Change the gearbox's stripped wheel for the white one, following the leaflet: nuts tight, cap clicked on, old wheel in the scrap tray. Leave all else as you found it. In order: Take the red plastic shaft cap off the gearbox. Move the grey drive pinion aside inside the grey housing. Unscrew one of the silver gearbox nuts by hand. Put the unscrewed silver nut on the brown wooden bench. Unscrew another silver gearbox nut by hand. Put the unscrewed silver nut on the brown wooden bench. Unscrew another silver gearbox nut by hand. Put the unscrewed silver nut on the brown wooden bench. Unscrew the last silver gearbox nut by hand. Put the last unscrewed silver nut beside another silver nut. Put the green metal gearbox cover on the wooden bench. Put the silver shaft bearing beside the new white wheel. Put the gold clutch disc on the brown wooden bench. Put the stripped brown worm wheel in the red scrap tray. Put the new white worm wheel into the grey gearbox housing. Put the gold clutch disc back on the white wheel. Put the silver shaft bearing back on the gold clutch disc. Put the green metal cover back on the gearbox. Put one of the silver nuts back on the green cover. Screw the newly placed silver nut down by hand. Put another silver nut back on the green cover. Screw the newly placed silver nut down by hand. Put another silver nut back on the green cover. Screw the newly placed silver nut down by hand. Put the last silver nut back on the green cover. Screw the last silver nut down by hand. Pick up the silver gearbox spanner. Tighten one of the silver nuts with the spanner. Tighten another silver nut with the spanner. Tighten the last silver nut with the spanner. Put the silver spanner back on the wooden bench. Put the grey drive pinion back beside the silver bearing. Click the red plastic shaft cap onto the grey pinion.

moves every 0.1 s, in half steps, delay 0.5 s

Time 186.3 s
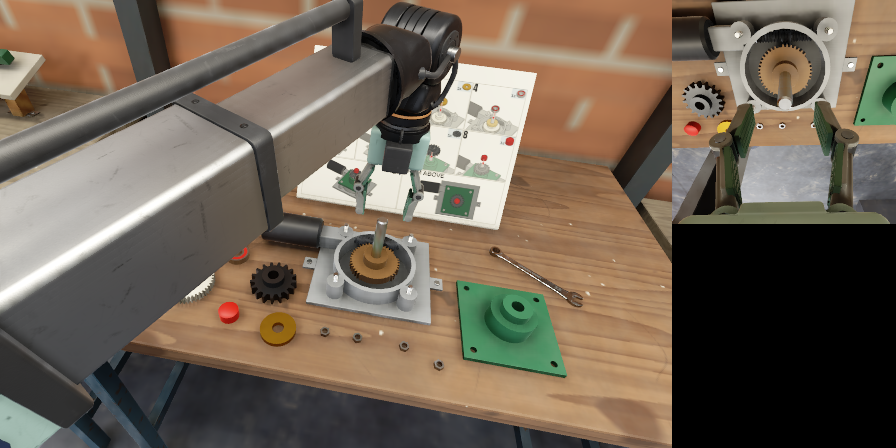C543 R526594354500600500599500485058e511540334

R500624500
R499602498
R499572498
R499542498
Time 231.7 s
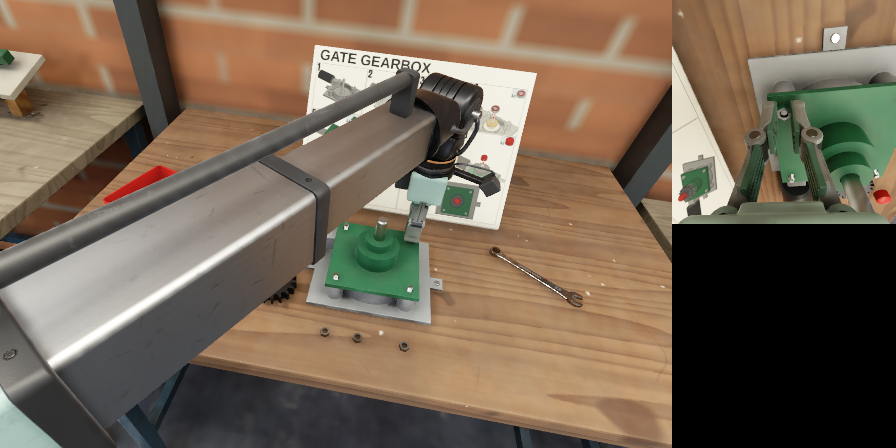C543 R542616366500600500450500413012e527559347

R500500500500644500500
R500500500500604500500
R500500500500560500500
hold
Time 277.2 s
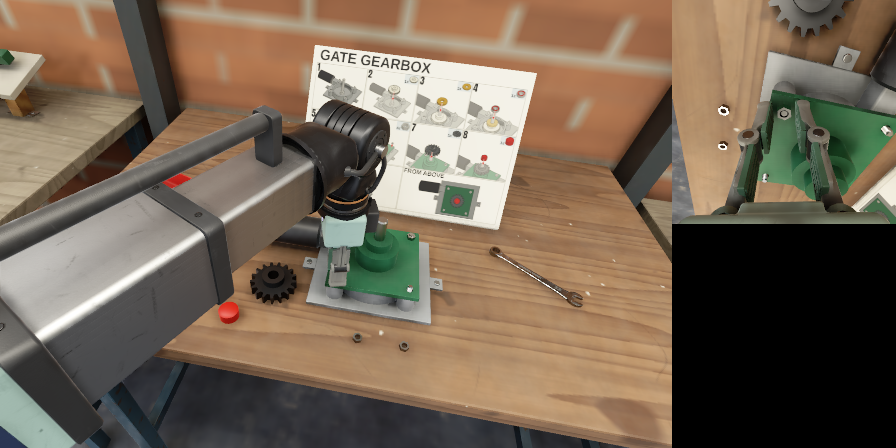C543 R509617341500600500488500599020e495559321

R500500500500548500500
R500500500500596500500
R500500500500632500500
R500500500500648500500
R500500500500654500500
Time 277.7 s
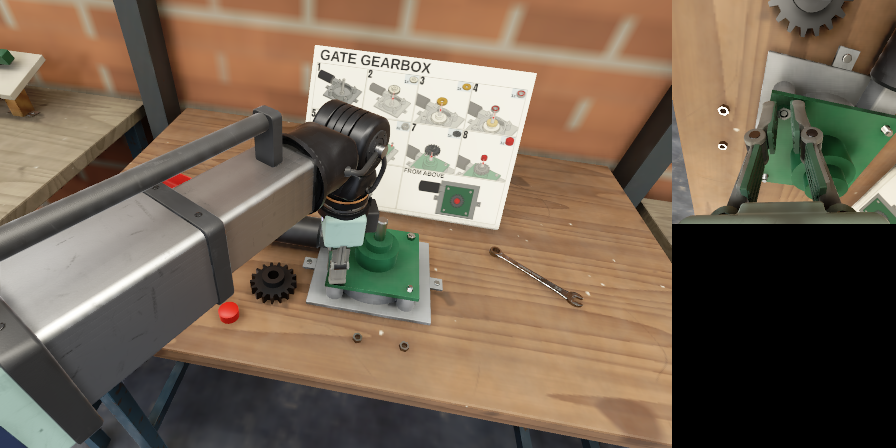C543 R509617341500600500488500599013e495559321

R500500500500658500500
R500500500500658500500
R500500500500658500500
R500500500500658500500
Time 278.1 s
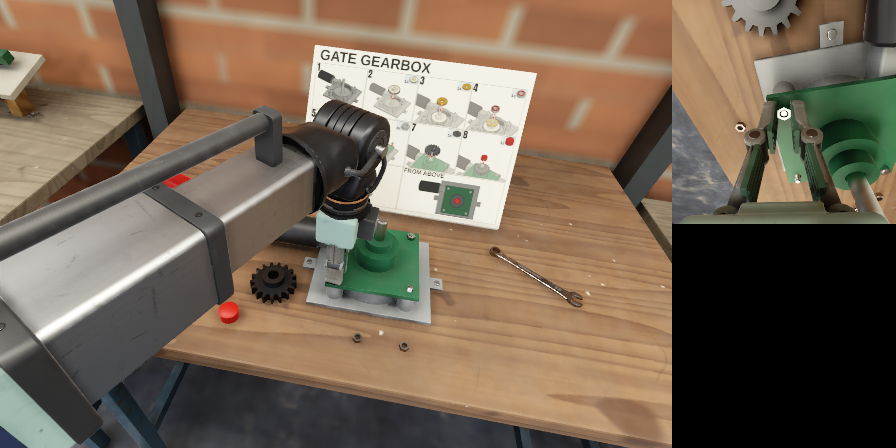C543 R509617341500600500556500583012e495559321

R500500500500658500500
R500500500500658500500
R500500500500658500500
R500500500500658500500
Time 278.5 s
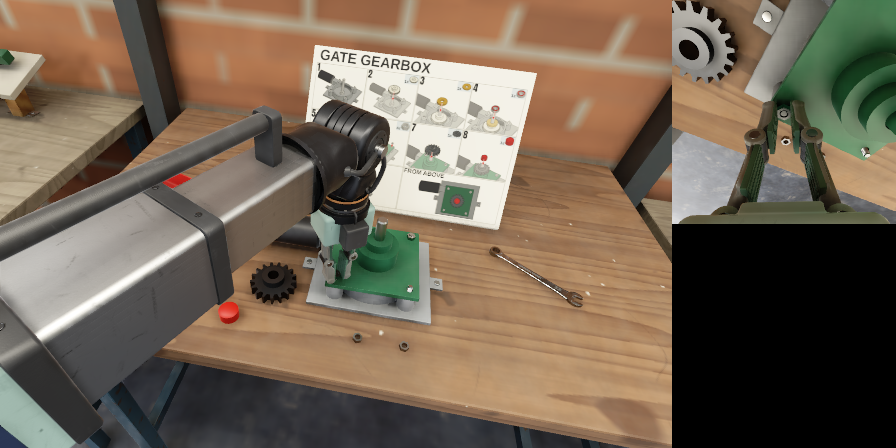C543 R509617341500600500598500522012e495559321

R500500500500658500500
R500500500500658500500
R500500500500658500500
R500500500500658500500
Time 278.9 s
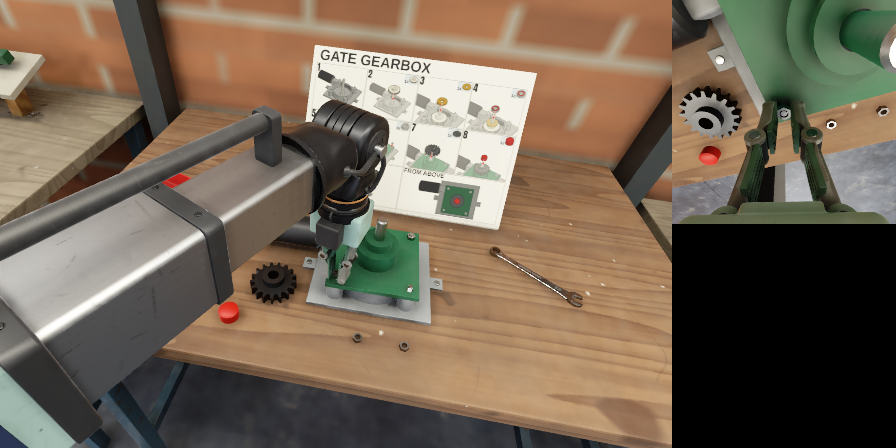C543 R509617341500600500580500439012e495559321

R500500500502658499500
R500500500502658499500
R500500500502658499500
R500500500500658500500
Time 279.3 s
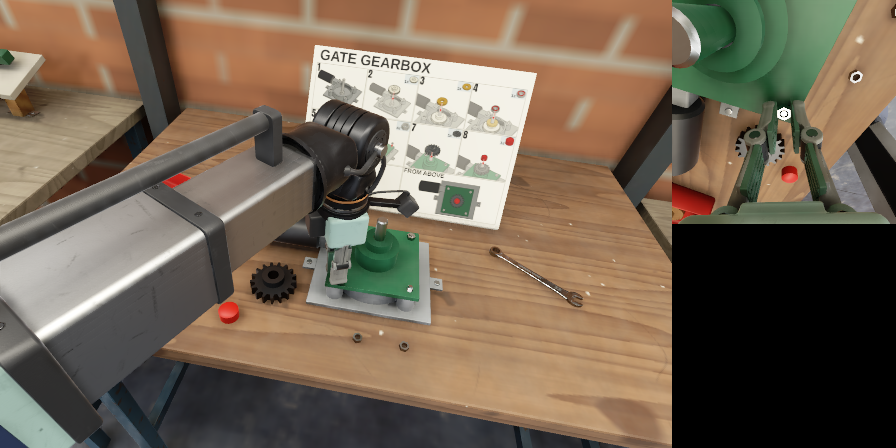C543 R509617341500600499505499400012e495559321

R500500500500658500500
R500500500500658500500
R500500500500650500500
R500500500500610500500
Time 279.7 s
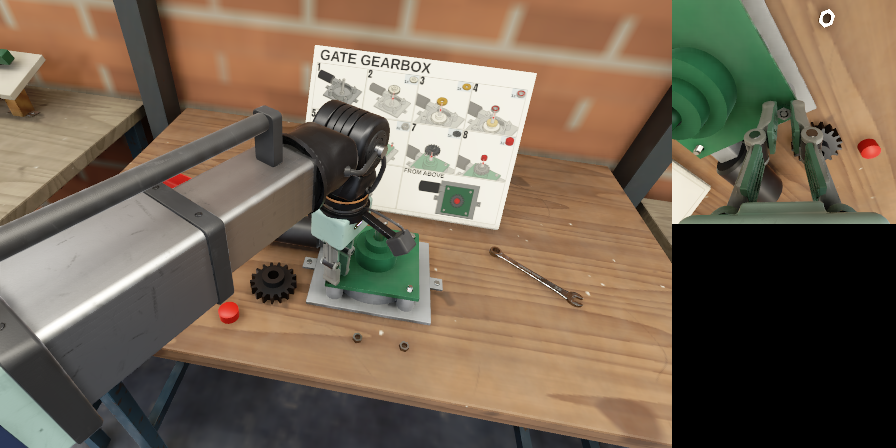C543 R509617341500600500427500432012e495559321

R500500500500564500510
R500500500500526500509
hold
hold
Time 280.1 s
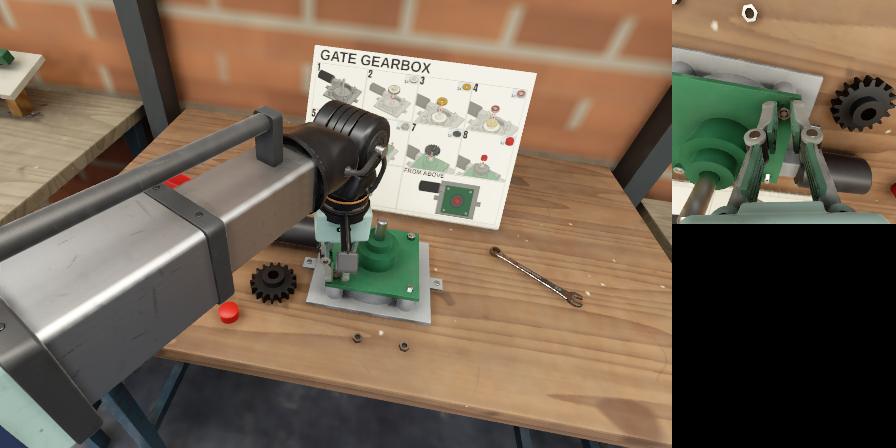C543 R509617341500600500401500512012e495559321

R500500500500492500500
R500500500500452500500
R500500500500406500500
R500500500500368500500
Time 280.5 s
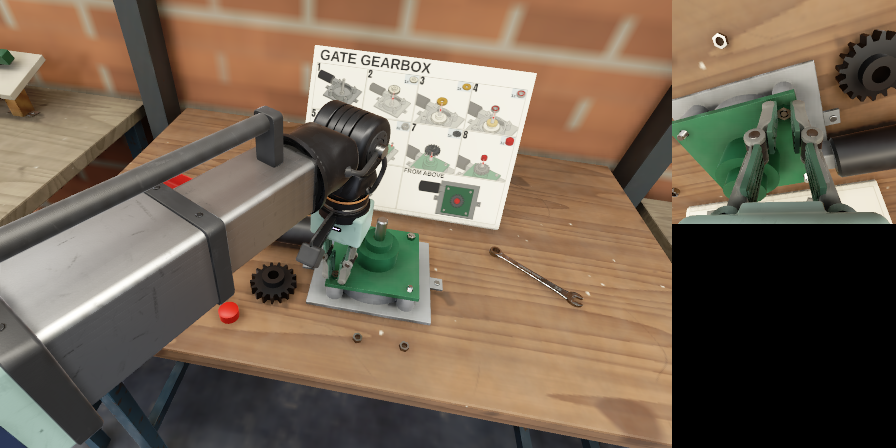C543 R509617341500600500408500539022e495559321

R500500500500350500500
R500500500500344500500
R500500500500342500500
R500500500500342500500
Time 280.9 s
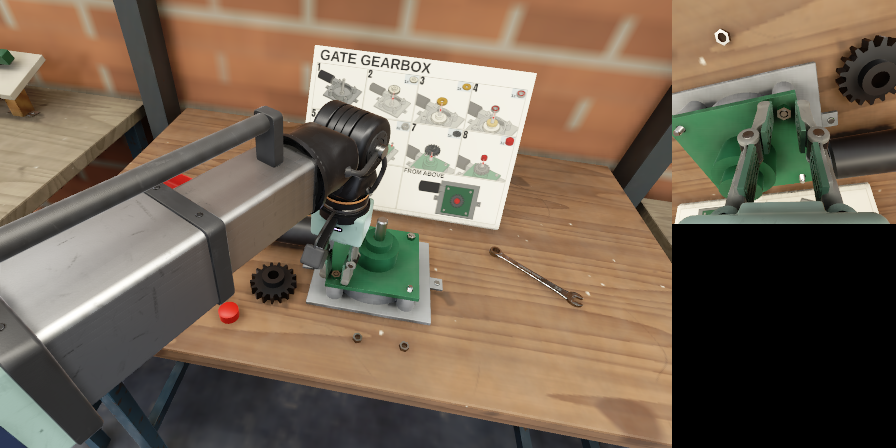C543 R509617341500600500402500519022e495559321

R500500500500342500500
R500500500500342500500
R500500500500342500500
R500500500500342500500
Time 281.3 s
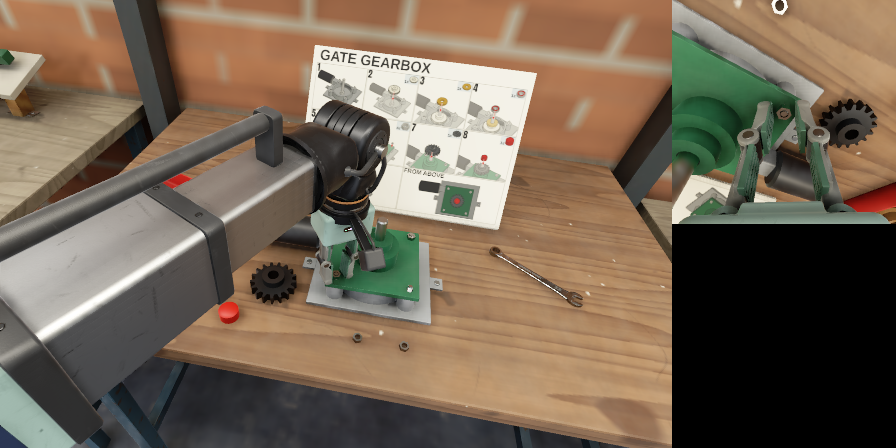C543 R509617341500600500427500432022e495559321

R500500500500342500500
R500500500500342500500
R500500500500342500500
R500500500500342500500
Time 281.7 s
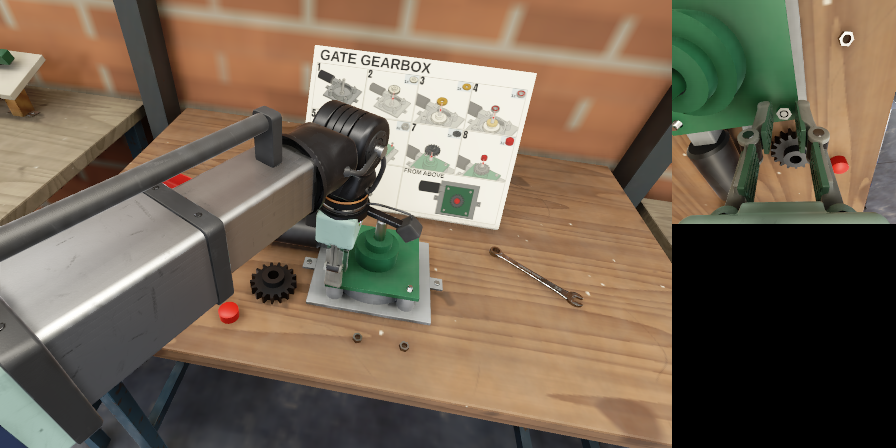C543 R509617341500600500506500400022e495559321

R500500500500342500500
R500500500500342500500
R500500500500342500500
R500500500500342500500
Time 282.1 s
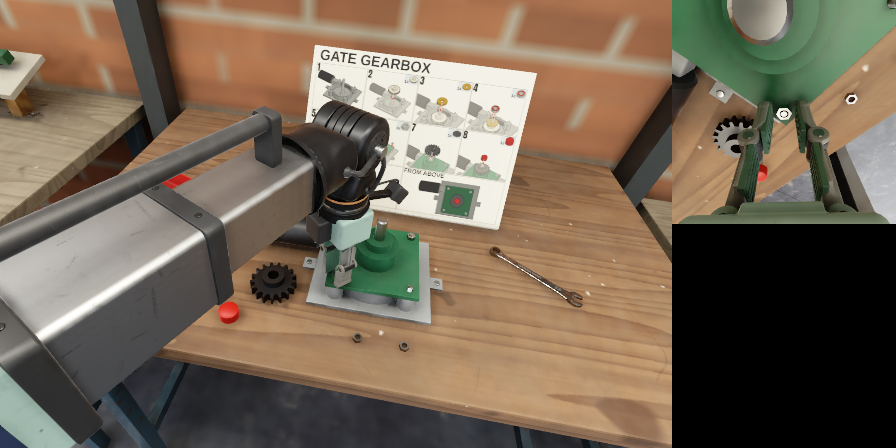C543 R509617341500600500573500432022e495559321

R500500500499342498500
R500500500499342498500
R500500500500342500500
R500500500500342500500
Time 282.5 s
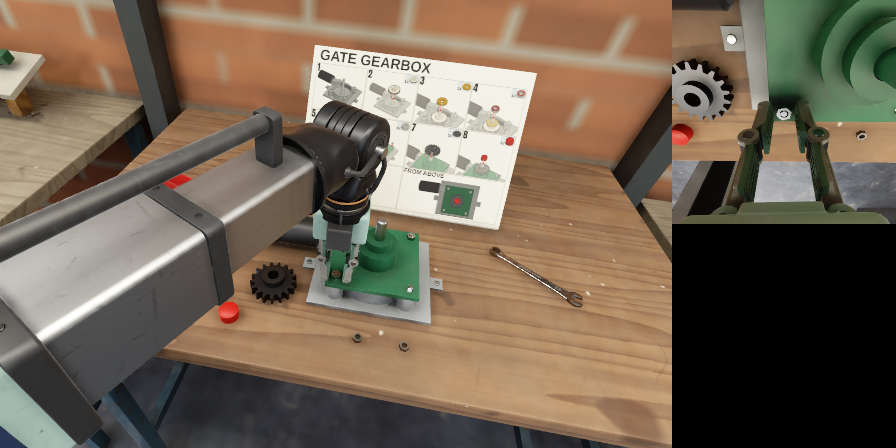C543 R509617341500600500599500512022e495559321

R500500500500350500479
R500500500500390500500
hold
R500500500500474500500
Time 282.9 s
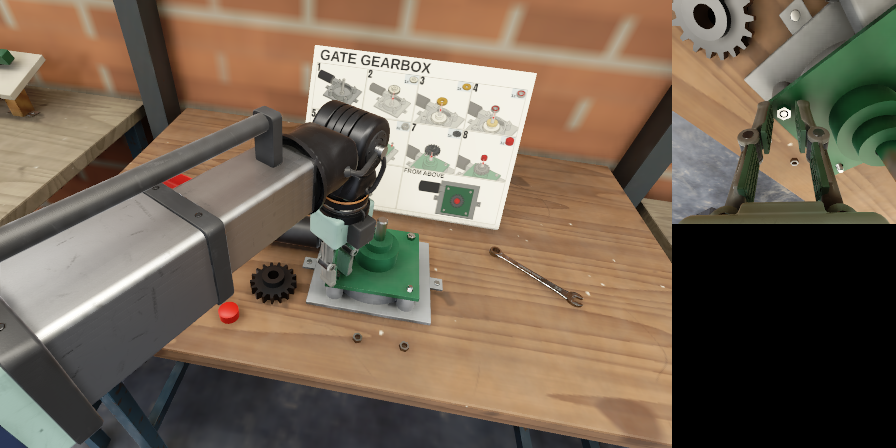C543 R509617341500600500555500584022e495559321

hold
hold
R500500500500508500500
R500500500500548500500
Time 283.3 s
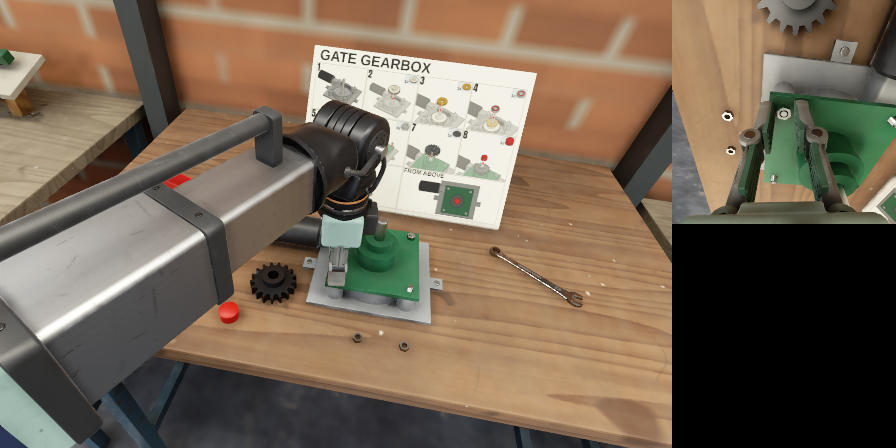C543 R509617341500600500489500599013e495559321

R500500500500596500500
R500500500500632500500
R500500500500650500500
R500500500500656500500
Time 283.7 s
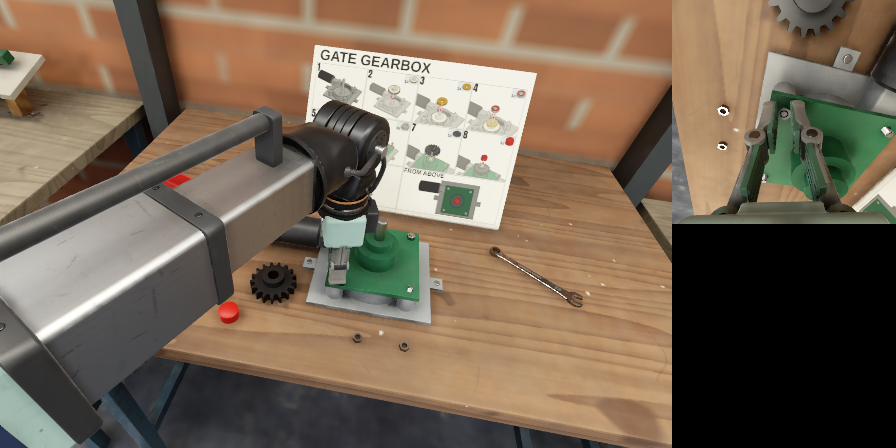C543 R509617341500600500490500599012e495559321

R500500500500658500500
R500502500500658500500
R500502500500658500500
R500502500500658500500
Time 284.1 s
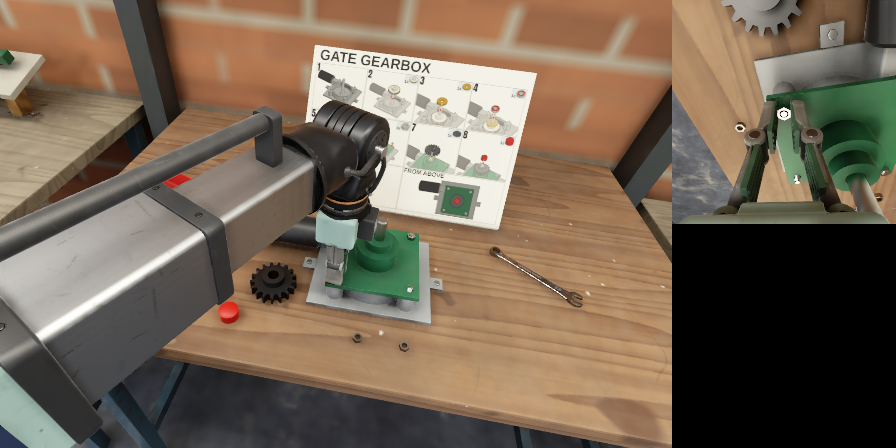C543 R509617341500600500556500583012e495559321

R500502500500658500500
R500502500500658500500
R500502500500658500500
R500502500500658500500
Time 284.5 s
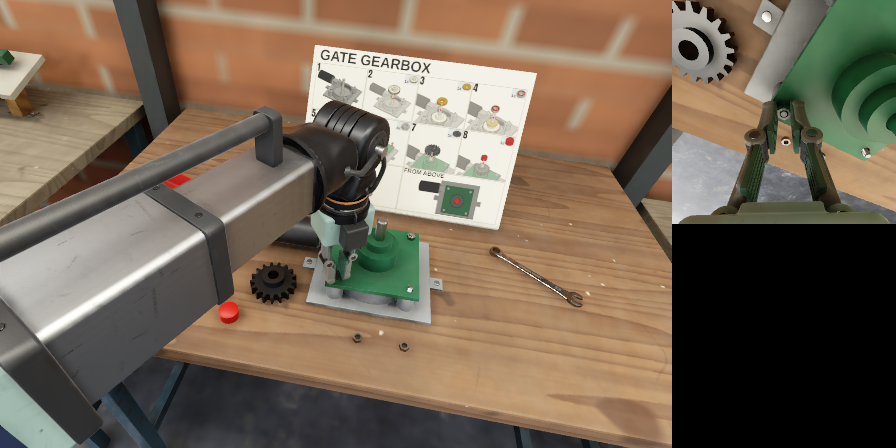C543 R509617341500600500599500511012e495559321

R500502500500658500500
R500502500500658500500
R500502500500658500500
R500502500500658500500
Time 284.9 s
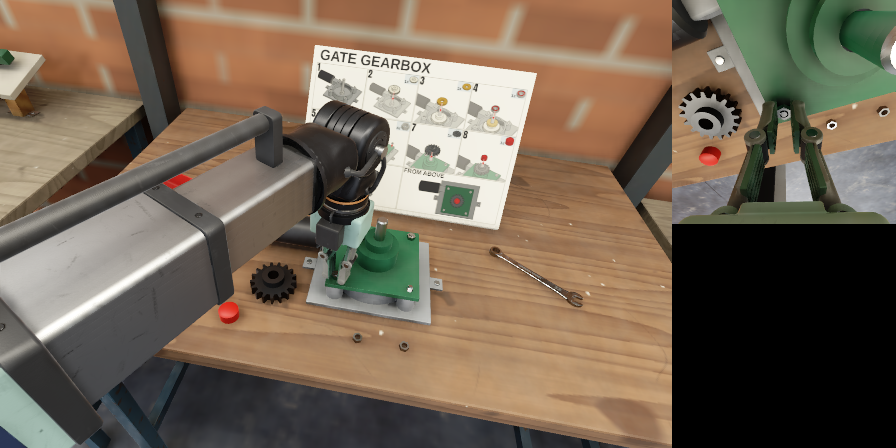C543 R509617341500600500579500439012e495559321

R500502500500658500500
R500502500500658500500
R500502500500658500500
R500502500500658500500
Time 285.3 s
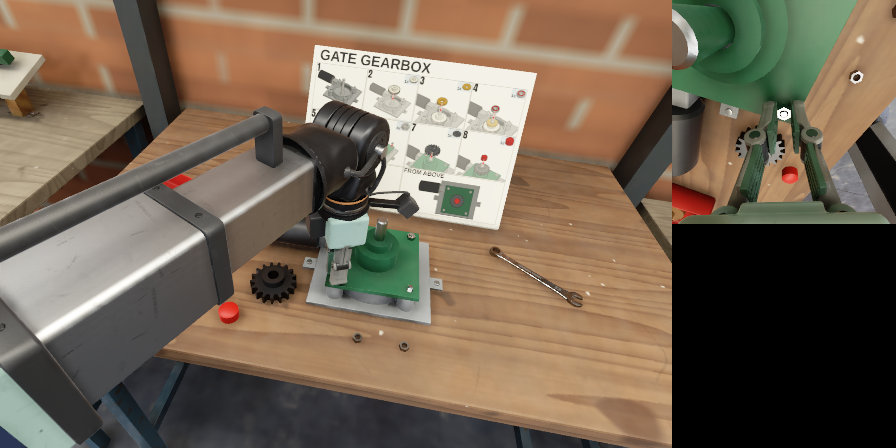C543 R509617341500600500505500400012e495559321

R500502500500658500500
R500502500500658500500
R500502500500650500500
R500502500500610500500
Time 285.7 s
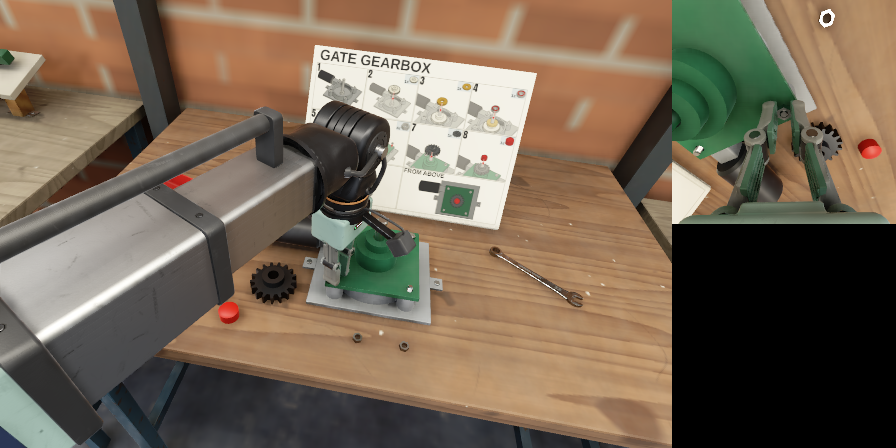C543 R509617341500600500420500441012e495559321

R500500500500564500500
hold
hold
hold
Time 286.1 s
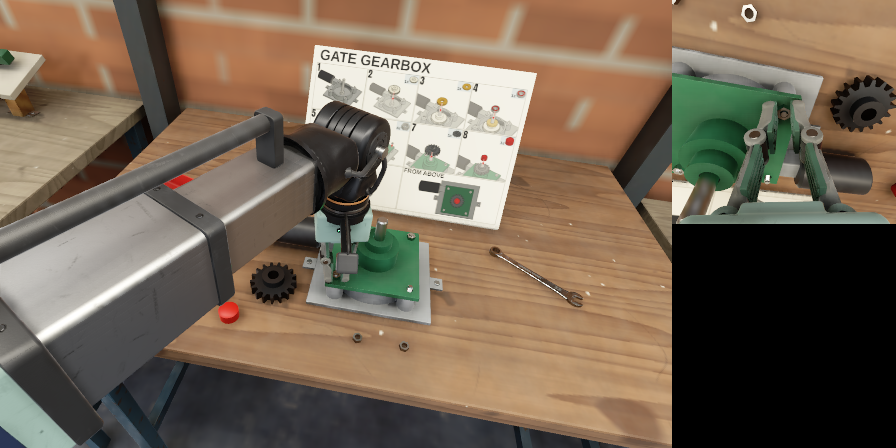C543 R509617341500600500401500512012e495559321

hold
hold
R500500500500500500510
R500500500500500500509
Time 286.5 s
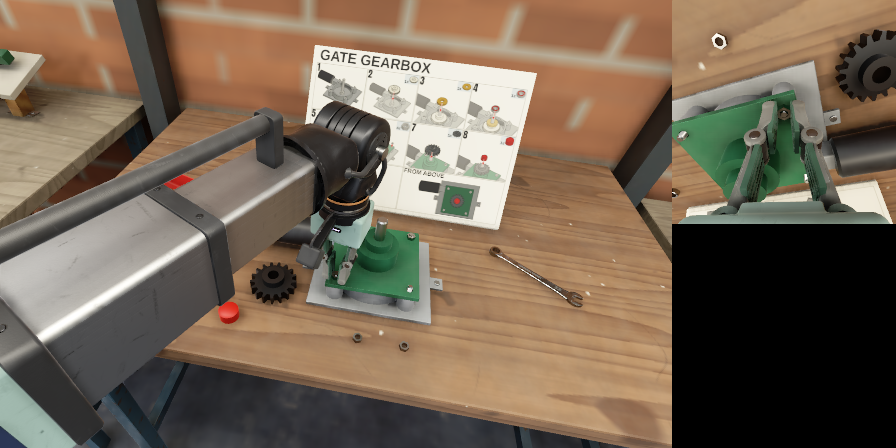C543 R509617341500600500408500539012e495559321

hold
hold
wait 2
R500500500500474500500
R500500500500426500500
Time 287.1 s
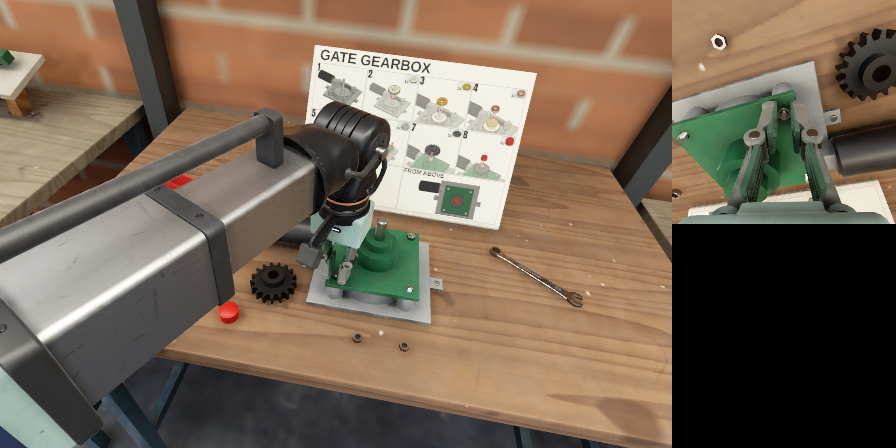C543 R509617341500600500408500539022e495559321

R500500500500384500500
R500500500500358500500
R500500500500348500500
R500500500500344500500
R500502500500342500500
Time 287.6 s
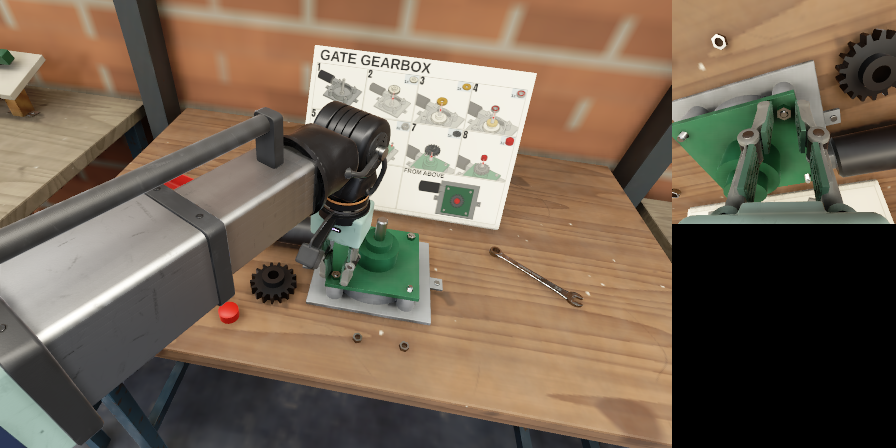C543 R509617341500600500406500533022e495559321

R500502500500342500500
R500500500500342500500
R500500500500342500500
R500500500500342500500
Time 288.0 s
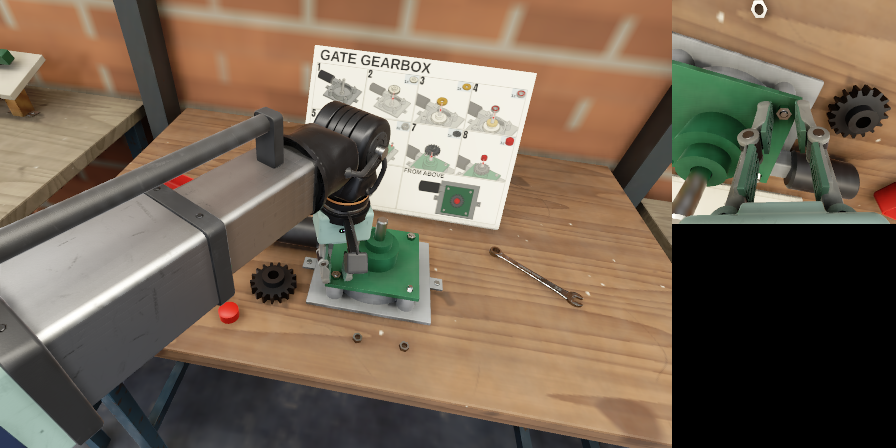C543 R509617341500600500414500449022e495559321

R500500500500342500500
R500500500500342500500
R500500500500342500500
R500500500500342500500
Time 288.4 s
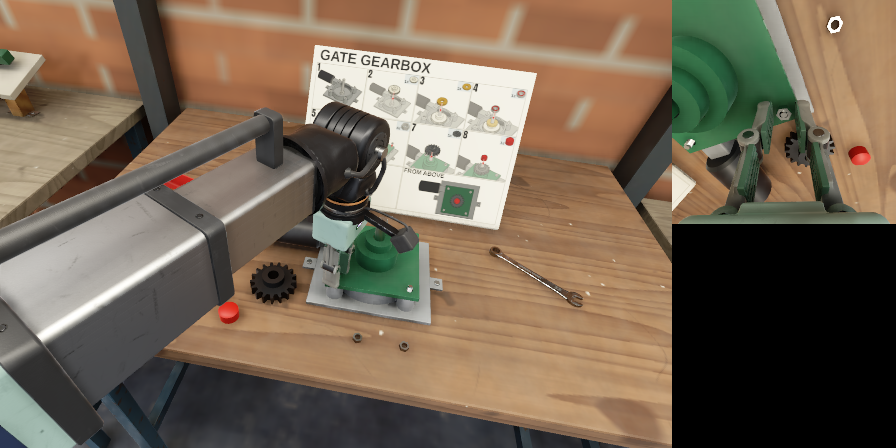C543 R509617341500600500483500401022e495559321

R500500500500342500500
R500500500500340500500
R500500500500340500500
R500500500500342500500
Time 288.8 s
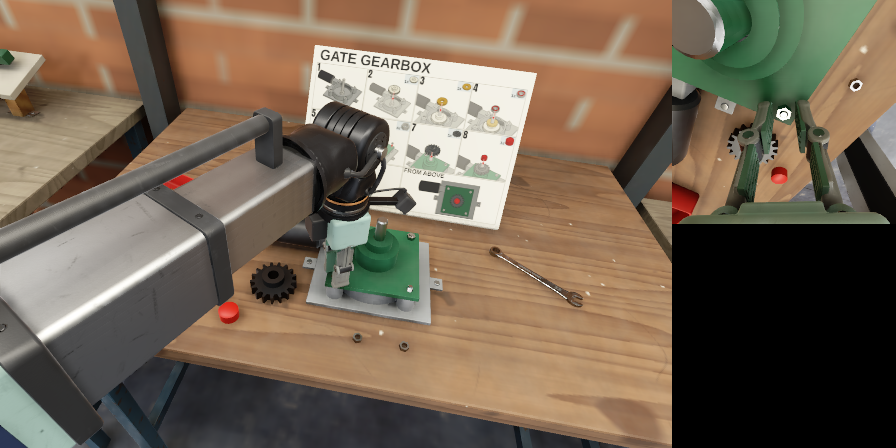C543 R509617341500600500565500424022e495559321

R500500500500342500500
R500500500500342500500
R500500500500342500500
R500500500500342500500
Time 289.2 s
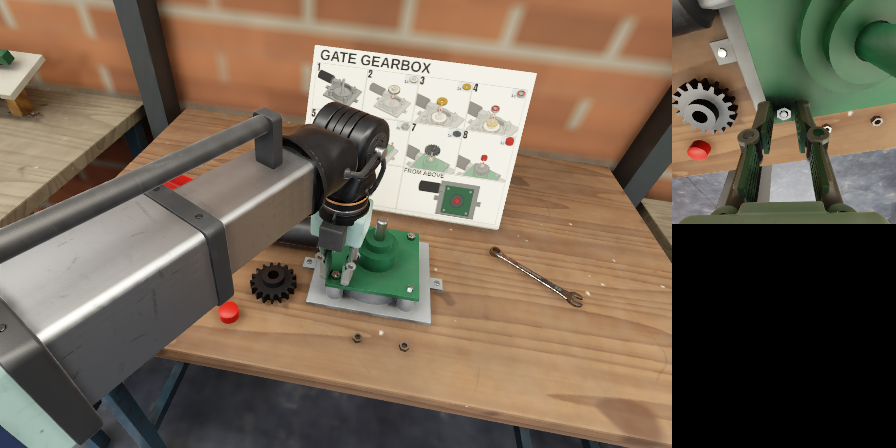C543 R509617341500600500600500501022e495559321

R500500500500342500500
R500500500500368500479
R500500500500414500500
hold
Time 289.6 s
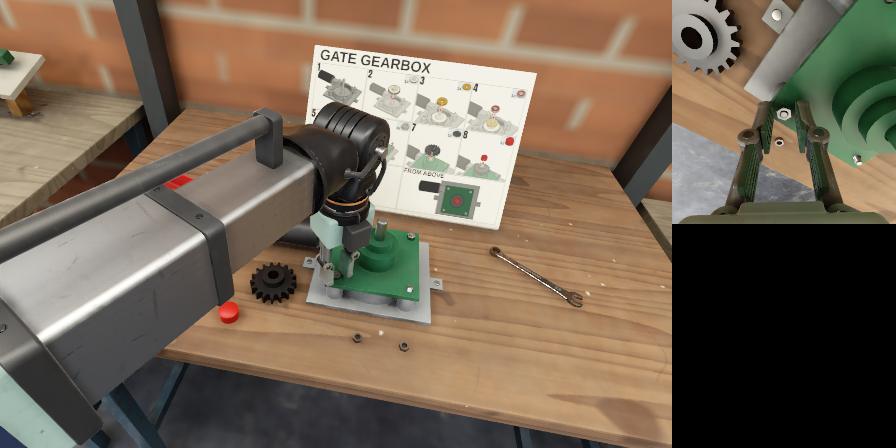C543 R509617341500600500563500577022e495559321

hold
R500500500500520500500
R500500500500568500500
R500500500500610500500
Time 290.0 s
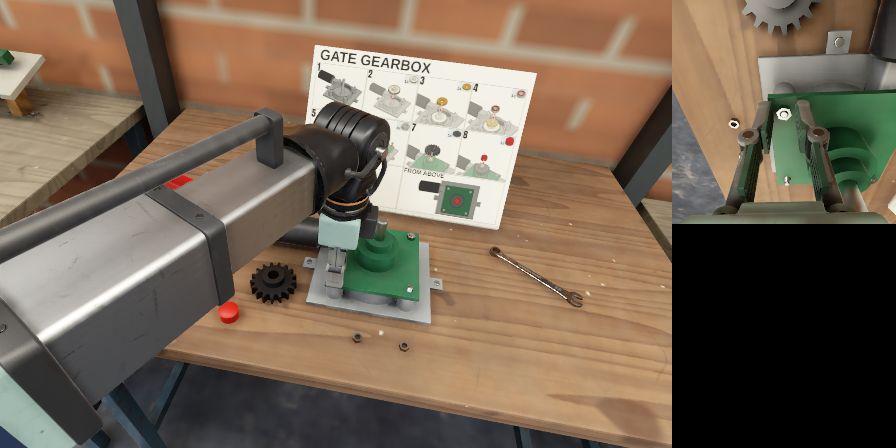C543 R509617341500600500494500600013e495559321

R500500500500634500500
R500500500500644500500
R500500500500646500500
R500500500500648500500
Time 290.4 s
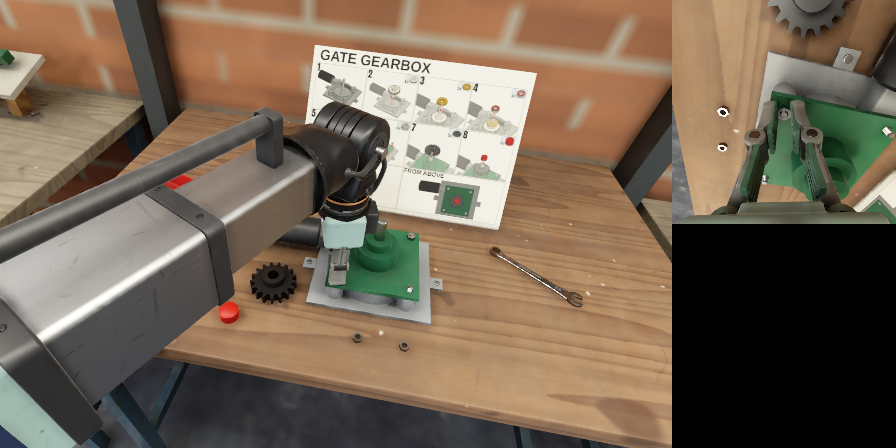C543 R509617341500600500493500600012e495559321

R500500500500648500500
R500500500500650500500
R500500500500650500500
R500500500500648500500
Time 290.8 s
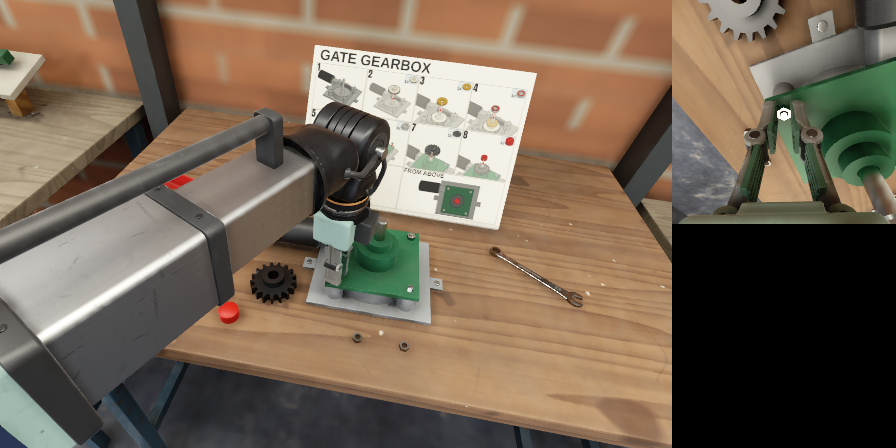C543 R509617341500600500560500580012e495560321

R500500500500648500500
R500500500500648500500
R500500500500648500500
R500500500500648500500
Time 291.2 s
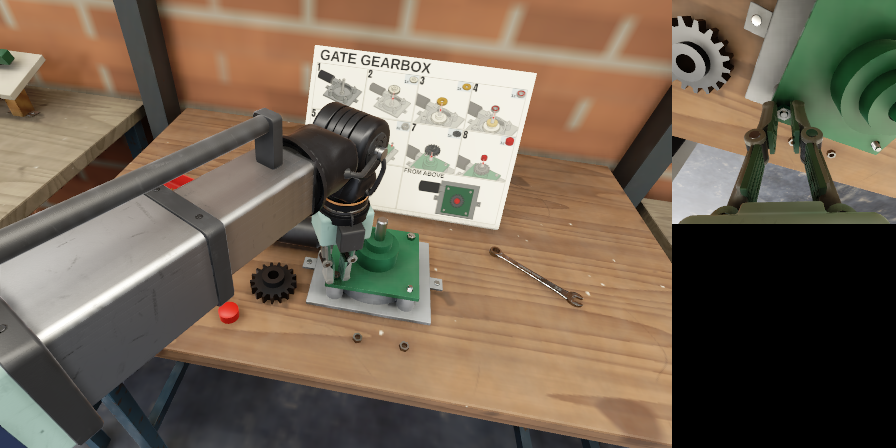C543 R509617341500600500600500500012e495560321

R500500500500650500500
R500500500500650500500
R500500500500650500500
R500500500500648500500
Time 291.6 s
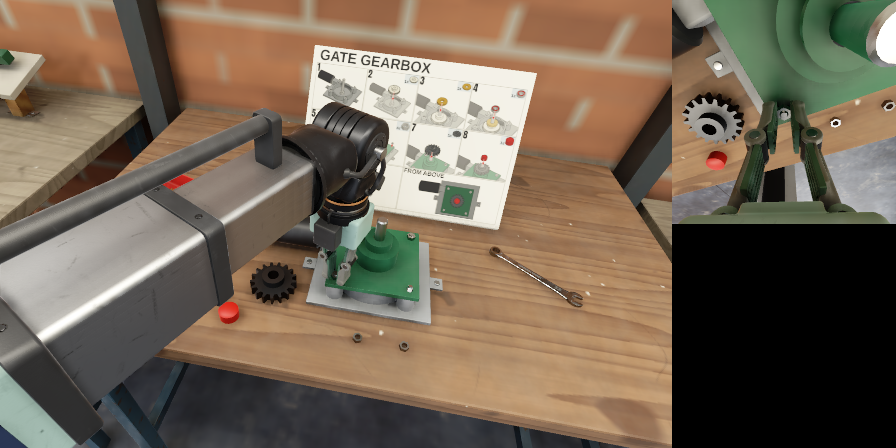C543 R509617341500600500575500434012e495560321

R500500500500648500500
R500500500500648500500
R500500500500648500500
R500500500500624500500
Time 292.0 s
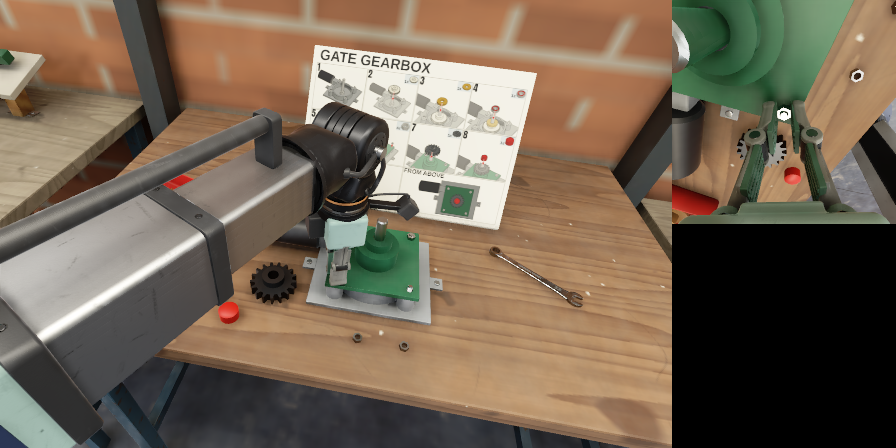C543 R509617341500600500493500400012e495560321

R500500500500582500500
hold
hold
hold
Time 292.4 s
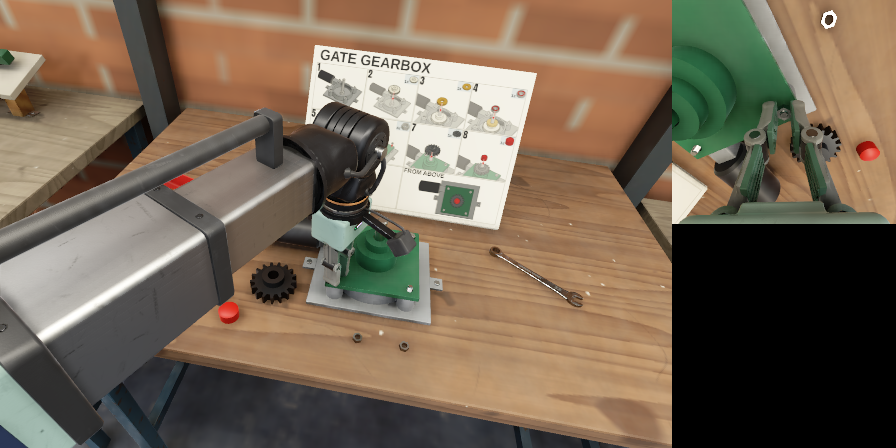C543 R509617341500600500422500437012e495560321

hold
R500500500500500500511
hold
hold
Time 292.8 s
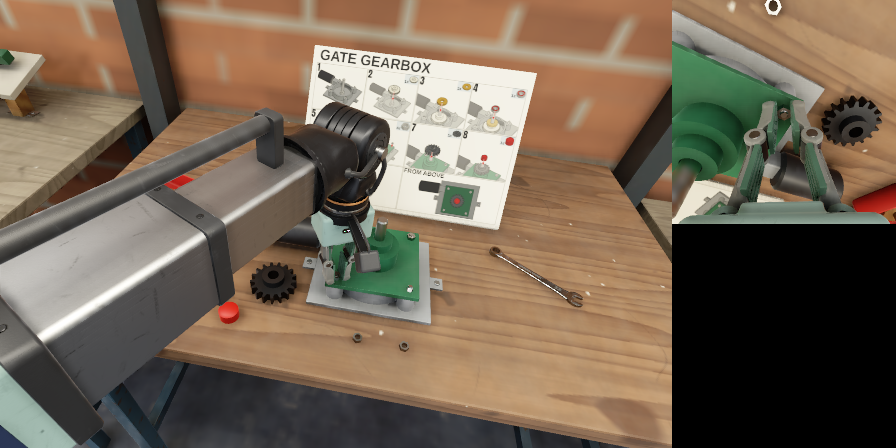C543 R509617341500600500405500468013e495560321

hold
R500498500
R500482500
R502466499500494500500
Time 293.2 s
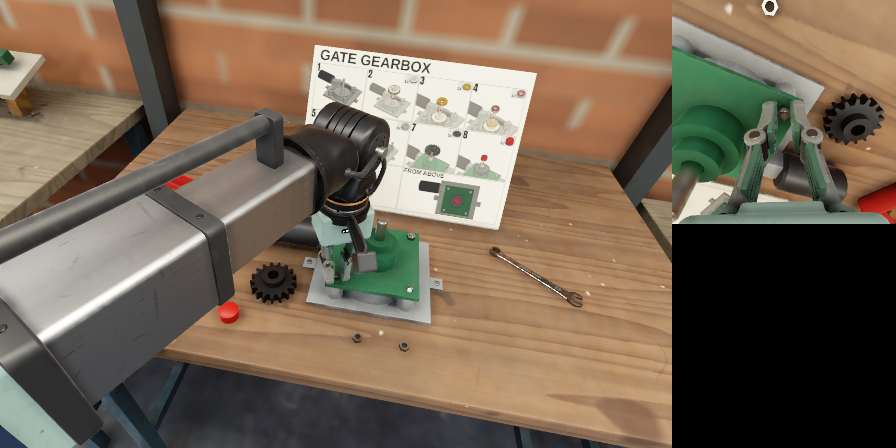C543 R509617341500600500405500468023e495560321

R510460490500462500500
R522462480500424500500
R544476462500390500500
R566490447500370500500
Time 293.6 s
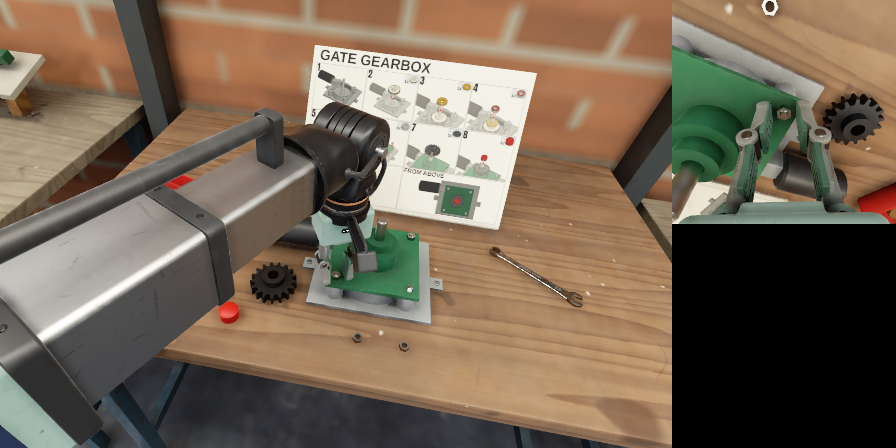C543 R509616342500600500405500468024e495559321

R581506434500360500500
R588518427500358500500
R588532427500356500500
R586542428500354500500
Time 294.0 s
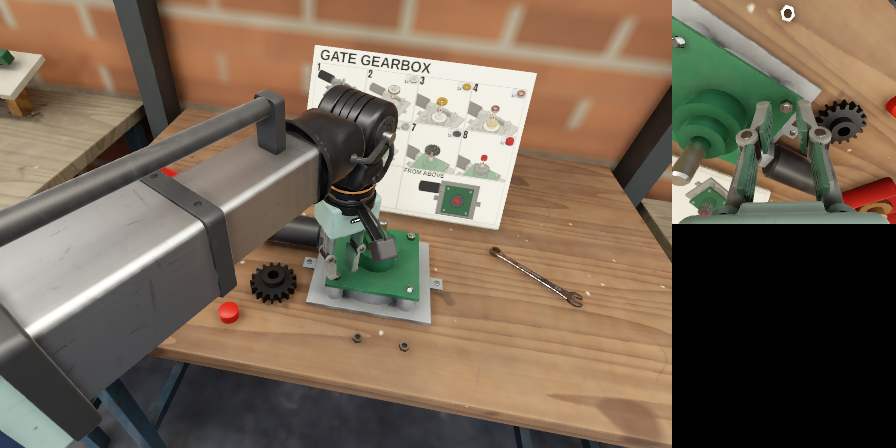C543 R512611339500600500420500440024e498554319

R573548440500356500500
R552548456500362500500
R531536474499394498500
R514522488499436498500
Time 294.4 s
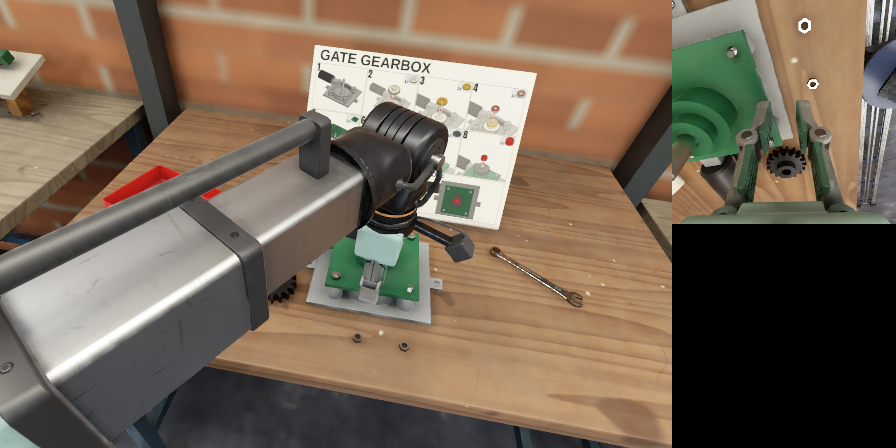C543 R527614326500600500495500400024e509556309

hold
hold
hold
hold
